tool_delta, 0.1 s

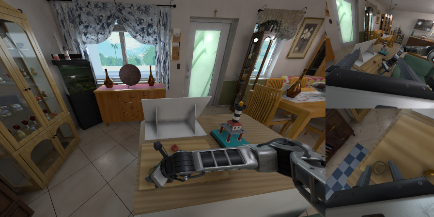R -43 457 292, -50 79 35, 57 0 82, 49. L -308 96 178, 82 7 57, 56 5 -82, 110. Base. Camera 494, 0 45 89, 100 0 0

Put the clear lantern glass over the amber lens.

R500500500500500500477 B500500500
